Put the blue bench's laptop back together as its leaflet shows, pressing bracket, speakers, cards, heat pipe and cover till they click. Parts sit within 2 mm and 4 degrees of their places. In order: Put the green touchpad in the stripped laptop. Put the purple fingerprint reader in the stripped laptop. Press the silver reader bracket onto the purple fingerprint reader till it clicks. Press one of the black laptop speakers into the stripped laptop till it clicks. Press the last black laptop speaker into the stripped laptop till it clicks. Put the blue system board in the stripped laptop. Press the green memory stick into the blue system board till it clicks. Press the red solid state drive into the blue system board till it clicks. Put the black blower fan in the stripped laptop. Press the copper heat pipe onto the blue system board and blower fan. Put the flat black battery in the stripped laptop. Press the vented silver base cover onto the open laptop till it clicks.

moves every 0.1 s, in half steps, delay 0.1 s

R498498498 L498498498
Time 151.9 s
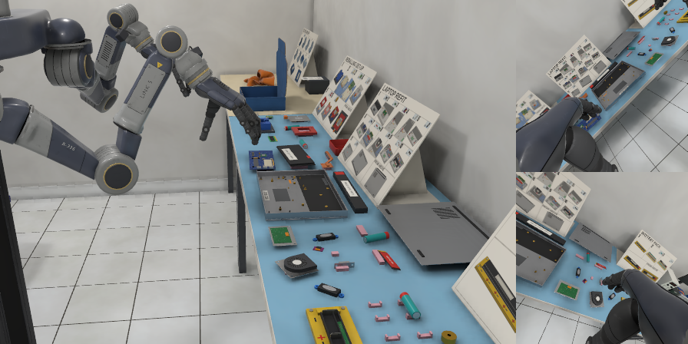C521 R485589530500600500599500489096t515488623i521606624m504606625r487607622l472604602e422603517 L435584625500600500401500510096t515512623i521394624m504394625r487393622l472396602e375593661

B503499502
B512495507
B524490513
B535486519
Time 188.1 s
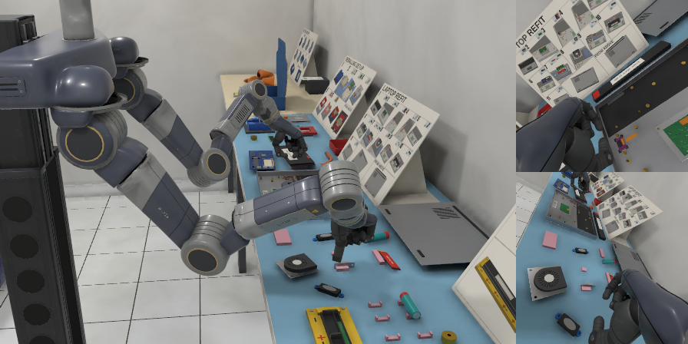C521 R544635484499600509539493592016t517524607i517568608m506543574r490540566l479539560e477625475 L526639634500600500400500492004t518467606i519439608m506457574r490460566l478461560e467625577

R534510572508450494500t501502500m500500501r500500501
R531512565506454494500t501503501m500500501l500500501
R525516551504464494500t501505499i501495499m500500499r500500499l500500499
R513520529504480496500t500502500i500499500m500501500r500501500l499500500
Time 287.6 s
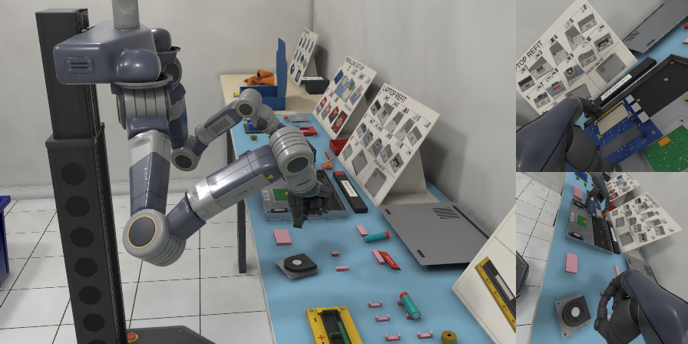C521 R524629499500600500542500591000t517541606i520550607m507545563r490543556l478542551e452618467 L531640618513599503401513496081t516501624i524405625m507405625r490457556l478458551e446639652

L543498406500500492500e581472484
L544498408500500492500e579472474
L540498414500500494500e572472466
L534502426500500494500e556474465
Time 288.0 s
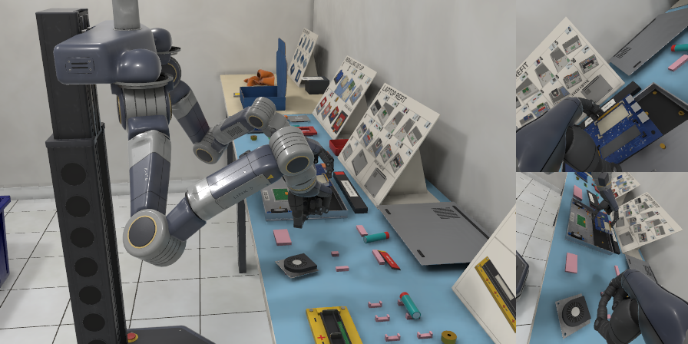C521 R524629499500600500542500591000t517541606i520550607m507545563r490543556l478542551e452618467 L542640594518598504402518496081t516501624i524405625m507405625r490457556l478458551e469631647

L522510455
L507520484
L500514498
hold
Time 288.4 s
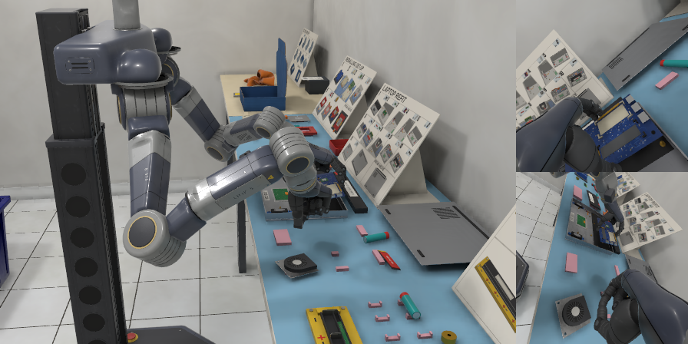C521 R524629498500600500542500591000t517541606i520550607m507545563r490543556l478542551e452618467 L547643586519598504402520496081t516501624i524405625m507405625r490457556l478458551e472630644

hold
hold
hold
hold
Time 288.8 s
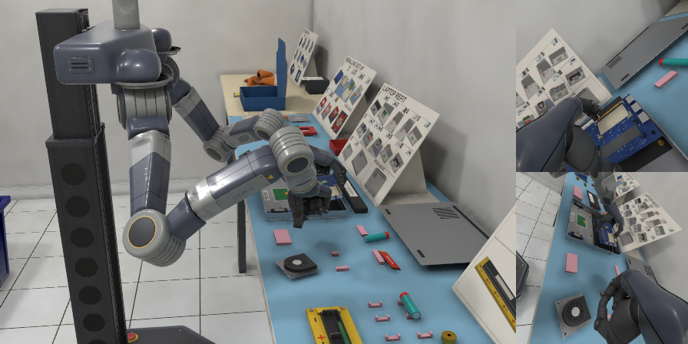C521 R524629499500600500542500591000t517541606i520550607m507545563r490543556l478542551e452618467 L547643586520598504402520496081t516501624i524405625m507405625r490457556l478458551e472630644

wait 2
L496500504496498500500
L496502506494498498500
L496504508492496498500
L494506508490496498500
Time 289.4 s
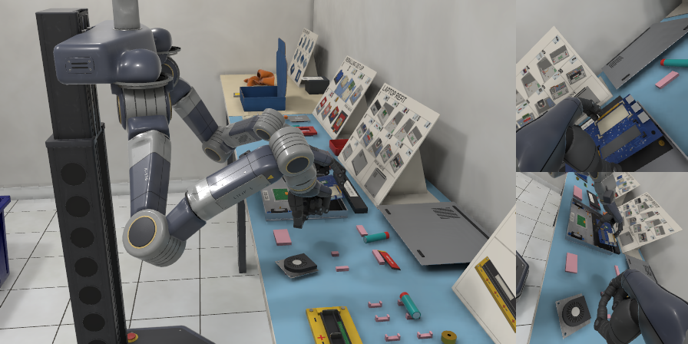C521 R524629499500600500542500591000t517541606i520550607m507545563r490543556l478542551e452618467 L547643586520598502402520494081t516501624i524405625m507405625r490457556l478458551e471631644

L496508506
L496510502496500500500
L498506500
hold
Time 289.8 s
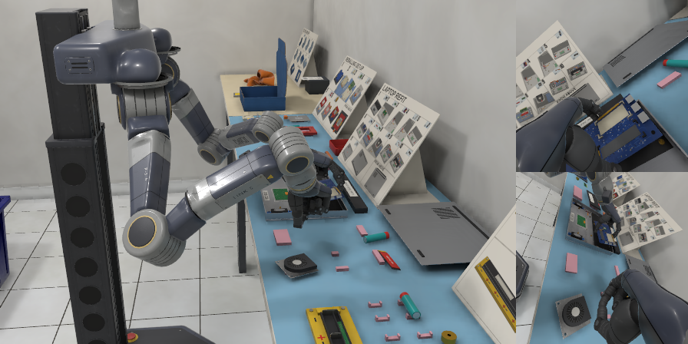C521 R524629499500600500542500591000t517541606i520550607m507545563r490543556l478542551e452618467 L546646587520598497402520492081t516501624i524405625m507405625r490457556l478458551e467633645

hold
hold
L496500502502500500500
L496502502
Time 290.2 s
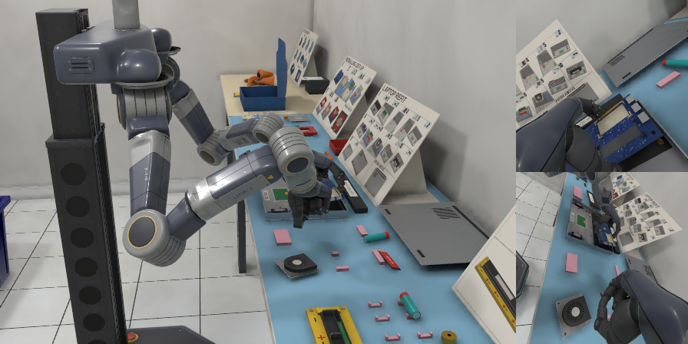C521 R524629499500600500542500591000t517541606i520550607m507545563r490543556l478542551e452618467 L546646587520598497402520492081t516501624i524405625m507405625r490457556l478458551e467633645

L496506500
L498508502
L498510502
L498510502
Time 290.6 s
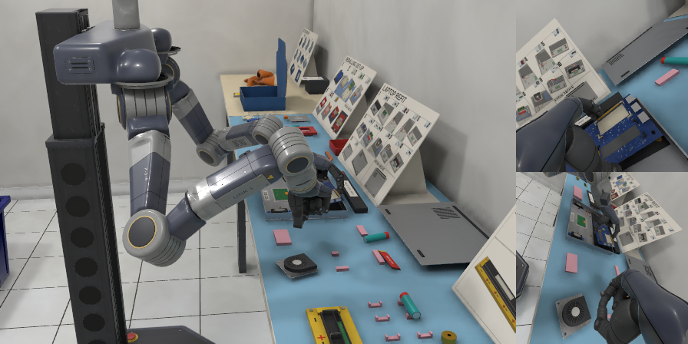C521 R524629499500600500542500591000t517541606i520550607m507545563r490543556l478542551e452618467 L546647587520598498402520492081t516501624i524405625m507405625r490457556l478458551e466633645

hold
L498500502t500492501i499504501m500503500
Lt500497500i500501500m500501500
Lt500501500i500499500m500499500
Lt500502500i500498500m500498500
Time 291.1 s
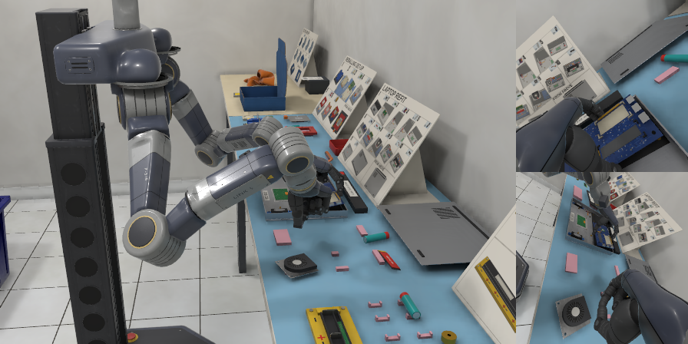C521 R524629499500600500542500591000t517541606i520550607m507545563r490543556l478542551e452618467 L546649587520598498402520492082t516502624i523405625m507405625r490457556l478458551e465634644

Lt500503500i500497500m500497500
Lt500504500i500496500m500495500
Lt500504500i500496500r500502504l500502503
Lr500501504l501503505
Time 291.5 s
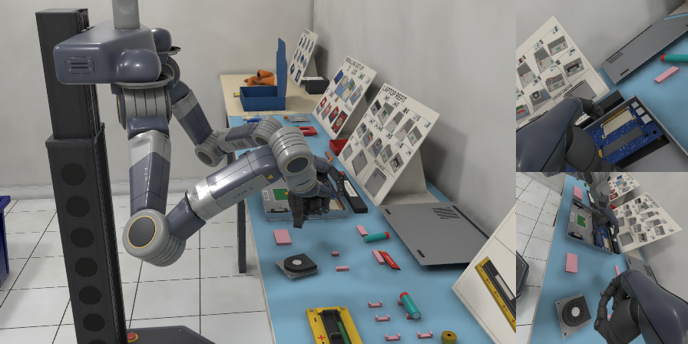C521 R524629499500600500542500591000t517541606i520550607m507545563r490543556l478542551e452618467 L546649587520598498402520492091t515506624i524400625m507400625r490457556l478458551e465634644

Lr500502507l500501503
Ll501501505
Li500501500r500501505
Lr500500502l501501504
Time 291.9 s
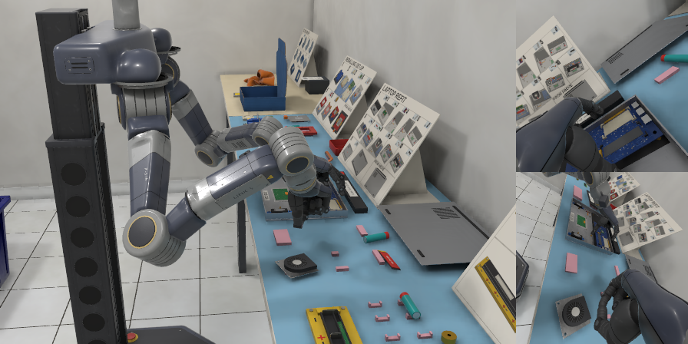C521 R524629499500600500542500591000t517541606i520550607m507545563r490543556l478542551e452618467 L546649587520598498402520492094t515508624i524399625m507399625r490460563l478461557e465634644

Lr500500502
hold
L498490502
L498478500
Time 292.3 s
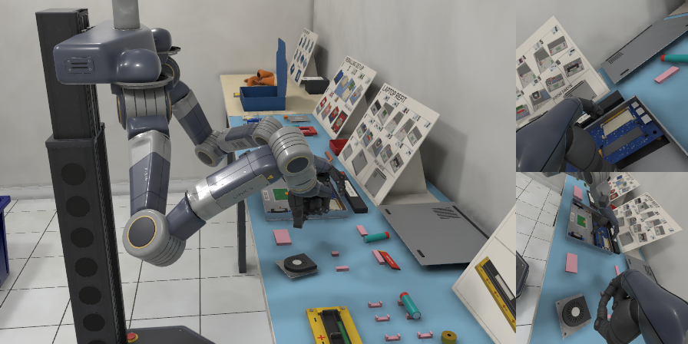C521 R524629499500600500542500591000t517541606i520550607m507545563r490543556l478542551e452618467 L546648587520598498402520492093t515508624i524400625m507399625r490460566l479461559e466634644

L506470498502498500500
L514470493504498498500
L519484489504500498500
L521498489506500498500
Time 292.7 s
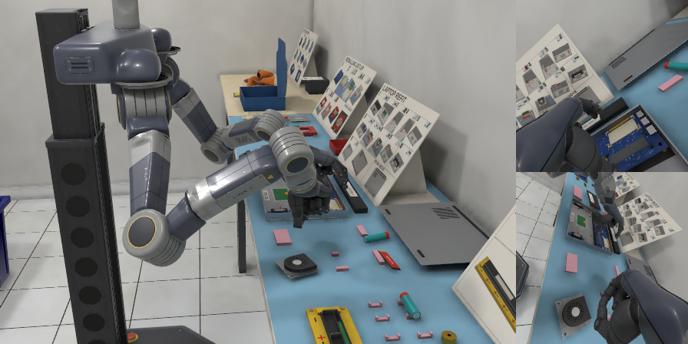C521 R524629499500600500542500591000t517541606i520550607m507545563r490543556l478542551e452618467 L549643585521598500403521492093t515508624i524400625m507399625r490460566l479461559e471630643

L514506493
L504510498
L498512500500500498500e498500504
L498512502
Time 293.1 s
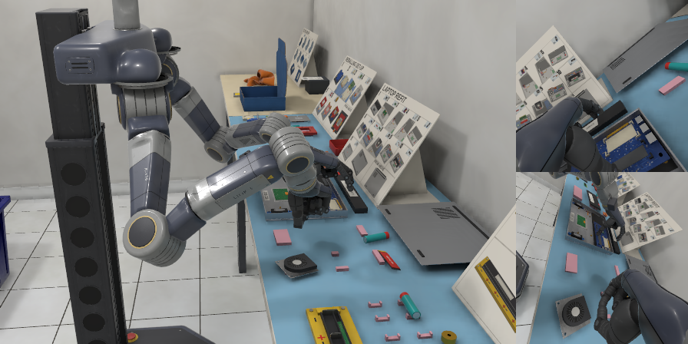C521 R524629499500600500542500591000t517541606i520550607m507545563r490543556l478542551e452618467 L551645584522598502403522492093t515508624i524400625m507399625r490460566l479461559e473629642

hold
hold
L494500500
L492500500t499499500
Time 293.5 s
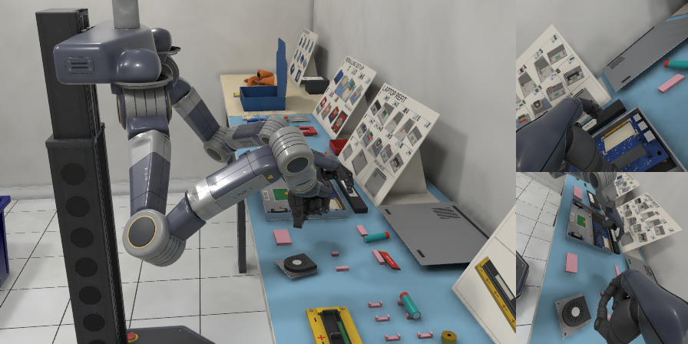C521 R524629499500600500542500591000t517541606i520550607m507545563r490543556l478542551e452618467 L551646584522597502403523492093t515508624i524400625m507399625r490460566l479461559e472630643

L490498500
L490498500
Lt500501500
L498498500
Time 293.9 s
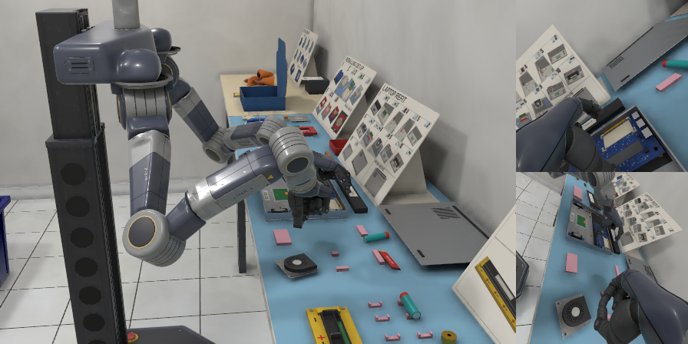C521 R524629499500600500542500591000t517541606i520550607m507545563r490543556l478542551e452618467 L550646584522597502403523492092t515507624i524400625m507399625r490460566l479461559e472630643

L498484500
L498470502
L498464502
L498466502
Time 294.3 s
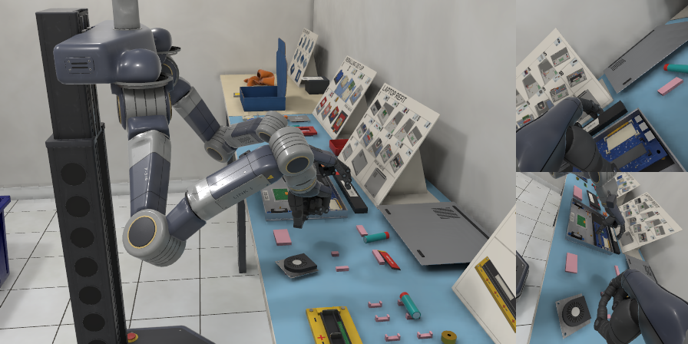C521 R524629499500600500542500591000t517541606i520550607m507545563r490543556l478542551e452618467 L550641584523597502403523492093t515507624i524400625m507399625r490460566l479461559e474629642

L498478502
L498492500
hold
hold
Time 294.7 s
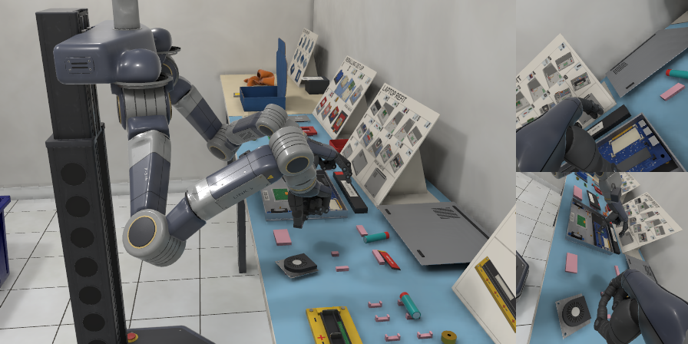C521 R524629499500600500542500591000t517541606i520550607m507545563r490543556l478542551e452618467 L550638584522597502403523492093t515507624i524400625m507399625r490460566l479461559e475628642

L502504494
L505508482
L509512470
L508518462
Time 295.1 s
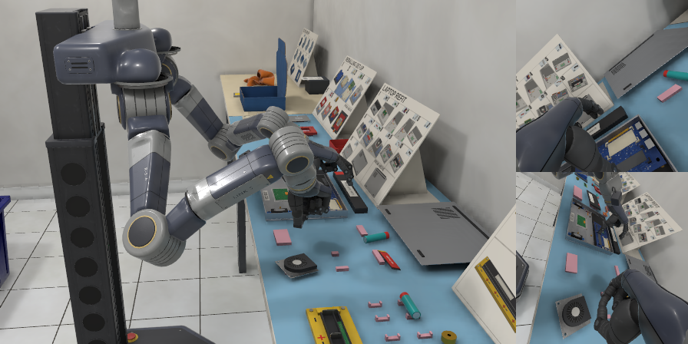C521 R524629499500600500542500591000t517541606i520550607m507545563r490543556l478542551e452618467 L551640580522597502403522492093t515507624i524400625m507399625r490460566l479461559e477627639

L507518470
L505514482
L502512492
L498514498e500500502
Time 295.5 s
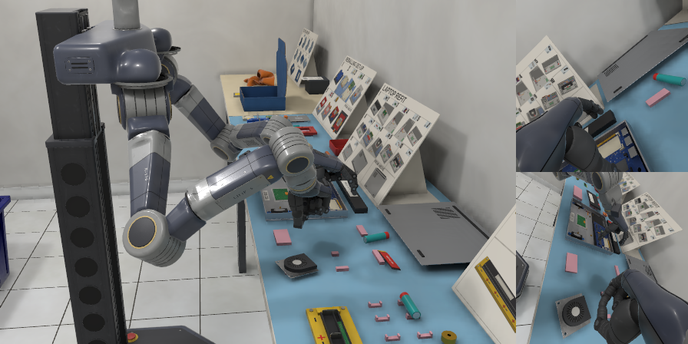C521 R524629498500600500542500591000t517541606i520550607m507545563r490543556l478542551e452618467 L553644575522597502403522492093t515507624i524400625m507399625r490460566l479461559e478626636

L498514502
L498512502
hold
hold
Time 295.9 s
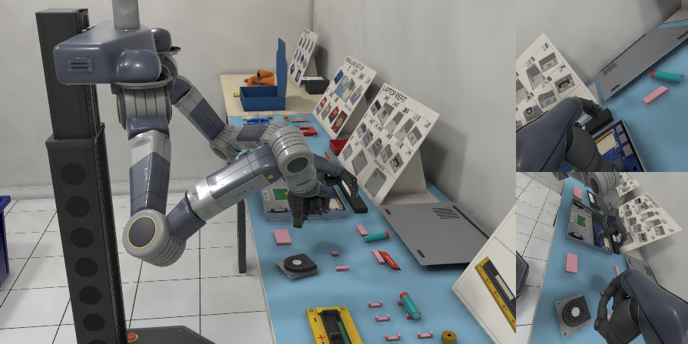C521 R524629499500600500542500591000t517541606i520550607m507545563r490543556l478542551e452618467 L553646574523597502403523492093t515508624i524400625m507399625r490460566l479461559e478627637

L496504500
L494502500
L490502500t501500500
L490504500
L490502502
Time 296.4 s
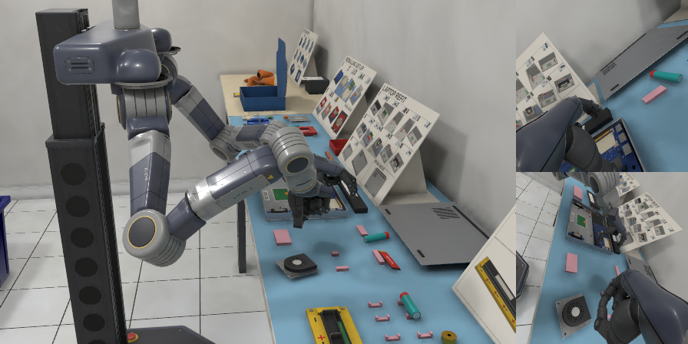C521 R524629499500600500542500591000t517541606i520550607m507545563r490543556l478542551e452618467 L552646574522598502403522492093t515507624i524400625m507399625r490460566l479461559e477627637

L490500502
hold
hold
L498498500
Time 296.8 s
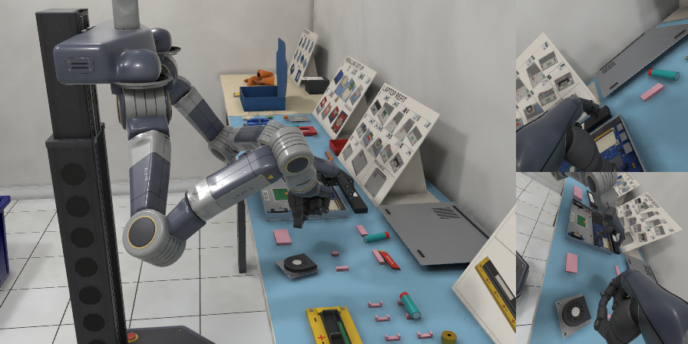C521 R524629499500600500542500591000t517541606i520550607m507545563r490543556l478542551e452618467 L551647574522597502403522492093t515507624i524400625m507399625r490460566l479461559e477628637

hold
hold
hold
L498482502
L498466502
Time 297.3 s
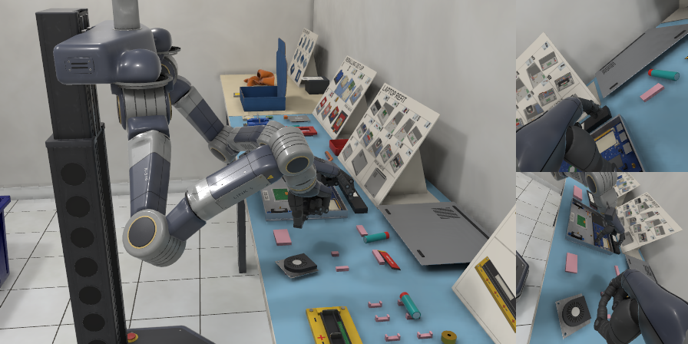C521 R524629499500600500542500591000t517541606i520550607m507545563r490543556l478542551e452618467 L551645574522597502403523492093t515507624i524400625m507399625r490460566l479461559e477627637

L498462502
L498464502
L498476500
hold
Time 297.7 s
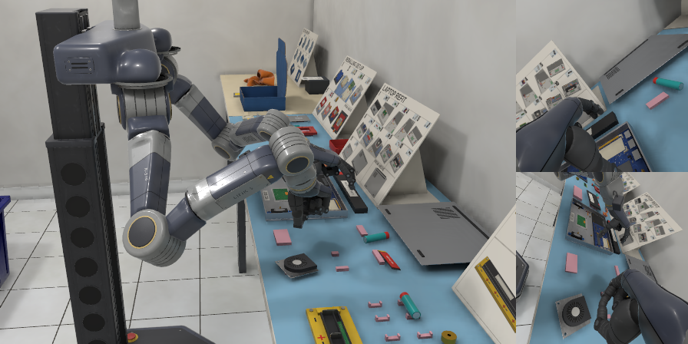C521 R524629499500600500542500591000t517541606i520550607m507545563r490543556l478542551e452618467 L551639574523597502403523492093t515507624i524400625m507399625r490460566l479461559e479626636

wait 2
Li500499500m499501500
Lt500501500i498498500m499514499
Lt500503499i495497499m498542484
Lt500504499i493496499m500553461
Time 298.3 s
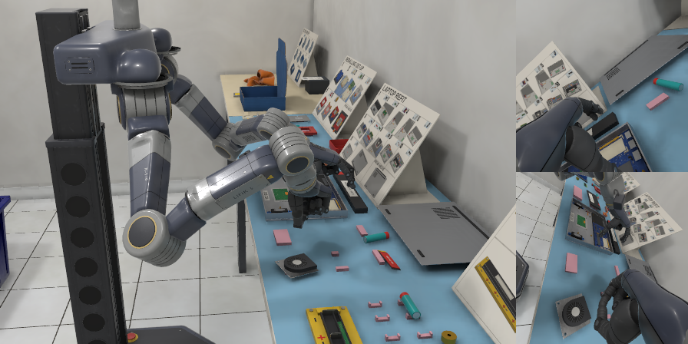C521 R524629499500600500542500591000t517541606i520550607m507545563r490543556l478542551e452618467 L551638574522597502403523492085t515508624i521397625m505419622r490460566l479461559e480625636

Lt500504499i494497499m501537454
Lm502515467
hold
Lm500501496
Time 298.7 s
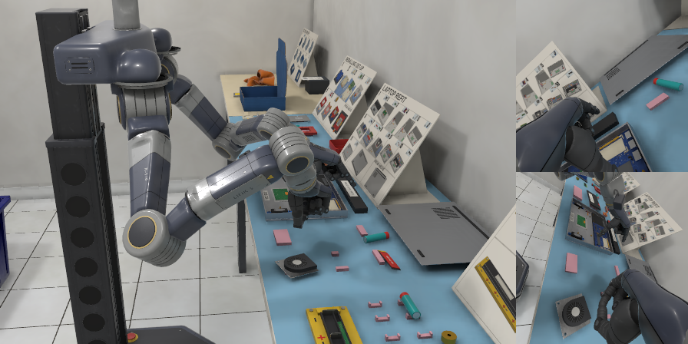C521 R524629499500600500542500591000t517541606i520550607m507545563r490543556l478542551e452618467 L551639574522597502403523492072t515512623i516394624m506456577r490460566l479461559e480625636

hold
L498492502m500500499
L498478502
L495472518t500492502i500508502
L488476547t500489502i500511502e493500528
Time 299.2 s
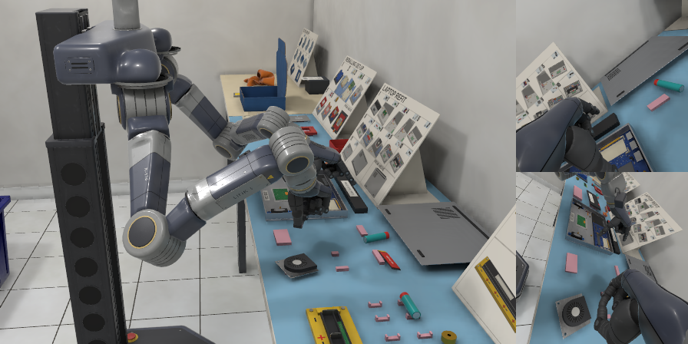C521 R524629499500600500542500591000t517541606i520550607m507545563r490543556l478542551e452618467 L551636574522597502403523492072t515512623i515394624m506456574r490460566l479461559e481625636

L484484575498498502500t500488501i500512501
L479492593498498504500t500490498i500511494
L477498601t500491494i500510490
L477500601500500502500t500490487i501512483e442524549
